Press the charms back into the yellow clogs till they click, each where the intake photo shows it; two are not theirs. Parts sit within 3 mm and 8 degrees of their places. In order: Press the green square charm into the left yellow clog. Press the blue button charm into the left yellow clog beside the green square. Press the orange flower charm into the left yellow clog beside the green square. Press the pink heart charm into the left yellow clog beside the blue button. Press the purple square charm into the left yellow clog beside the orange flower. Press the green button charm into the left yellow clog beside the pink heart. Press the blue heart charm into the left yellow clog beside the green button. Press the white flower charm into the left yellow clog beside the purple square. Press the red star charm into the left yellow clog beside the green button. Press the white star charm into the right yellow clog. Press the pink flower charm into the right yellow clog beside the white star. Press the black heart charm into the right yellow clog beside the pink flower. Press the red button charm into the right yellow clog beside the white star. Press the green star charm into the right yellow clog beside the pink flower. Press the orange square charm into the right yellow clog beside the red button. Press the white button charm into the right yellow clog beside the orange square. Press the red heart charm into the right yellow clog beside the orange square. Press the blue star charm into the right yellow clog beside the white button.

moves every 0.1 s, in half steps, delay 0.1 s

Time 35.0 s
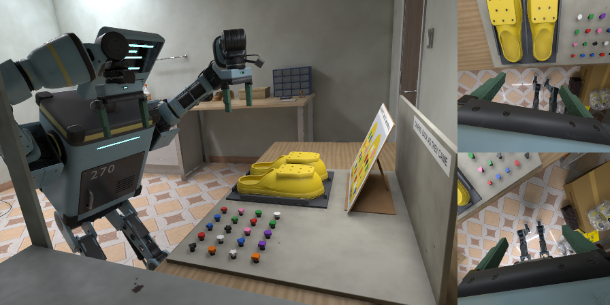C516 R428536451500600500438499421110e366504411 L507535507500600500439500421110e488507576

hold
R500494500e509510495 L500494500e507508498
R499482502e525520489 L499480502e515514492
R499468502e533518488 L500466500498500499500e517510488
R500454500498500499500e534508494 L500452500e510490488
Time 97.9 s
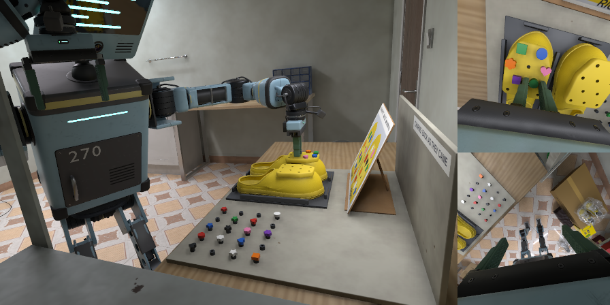C516 R422511404500600500422500437110e358490378 L555582509500600500461500408021e508525571

L483474473
L466478443500500500510
L453486419e520490460
L446494408e525488448
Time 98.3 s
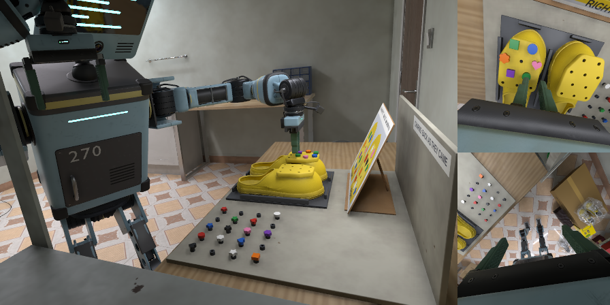C516 R422511404500600500422500437110e358490378 L552577504500600500461500408026e510524568

L441500405e525488442
L441504405499500502500
L443504403499500502500
L443508406
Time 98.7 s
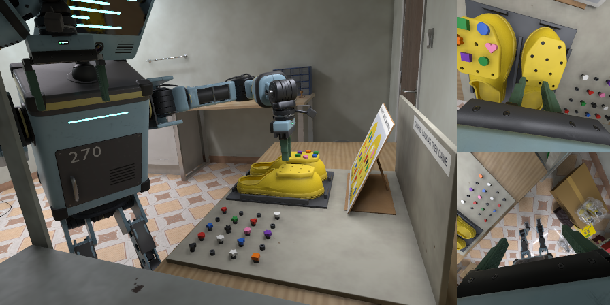C516 R422511404500600500422500437110e358491378 L540577483500600500461500408031e515522556

L441512405
L441512405e512494419
L443514406499500502500e508494415
L443514406e503496412
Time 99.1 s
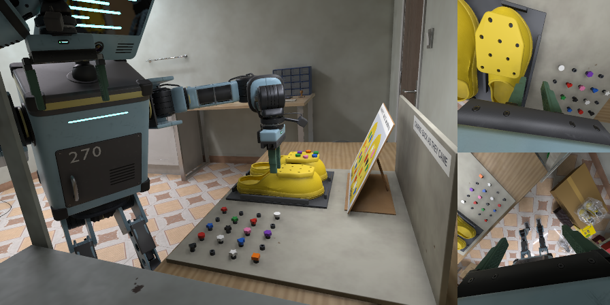C516 R422511404500600500422500437110e358491378 L527579463500600500462501408031e518521539

L443518406
L443522406
L445522407
L445528407
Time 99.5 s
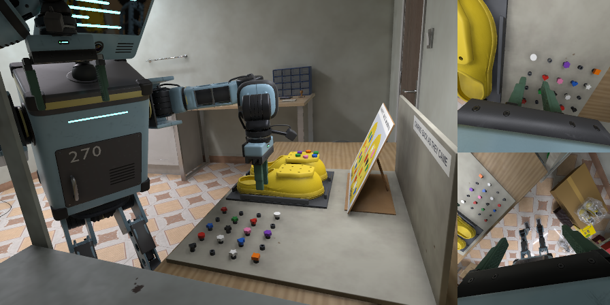C516 R422511404500600500422500437110e358491378 L514583440500600501462500408031e517522514

L446532408
L447538414
L455546426
L465550442
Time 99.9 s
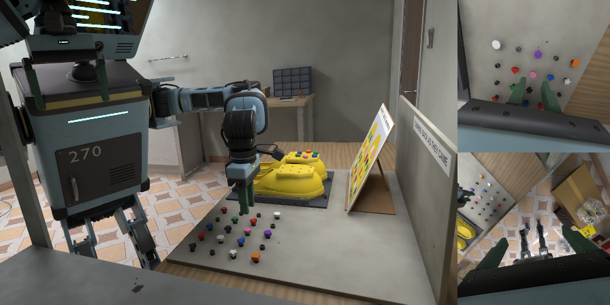C516 R422511404500600500422500437110e358490378 L502590421500600501462501408031e511527494

L480542465e481516463
L492530485
L500516497
hold
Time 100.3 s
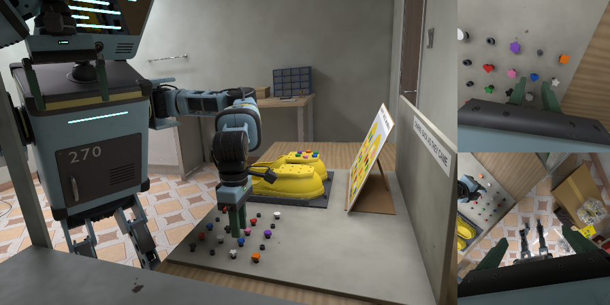C516 R422511404500600500422500437110e358491378 L499598414500600500462500408031e508530489

L500500500
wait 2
L500510500
L503520500
L503524500
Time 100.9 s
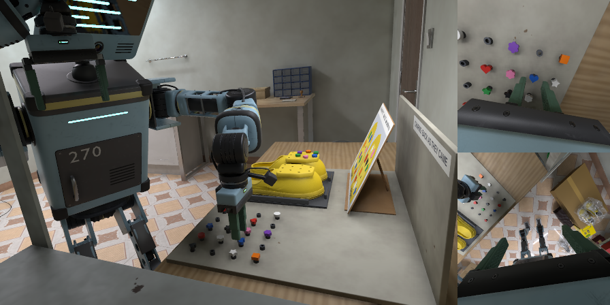C516 R422511404500600500422500437110e358491378 L499599414500600500462500408031e508530489

L501518498
L500512500
L499506502
hold
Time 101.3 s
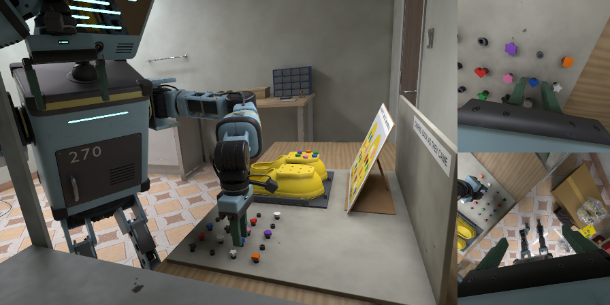C516 R422511404500600500422500437110e358491378 L499603414500600500462500408031e508532489

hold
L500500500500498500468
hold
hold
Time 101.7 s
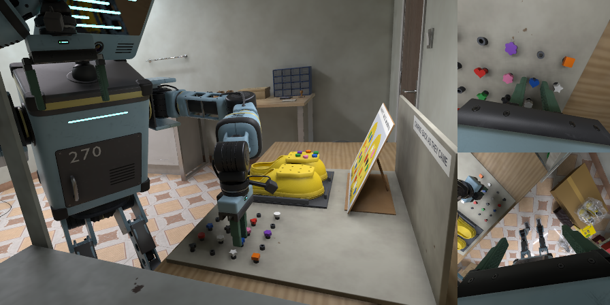C516 R422511404500600500422500437110e358491378 L499604414500600500462500407022e508532489

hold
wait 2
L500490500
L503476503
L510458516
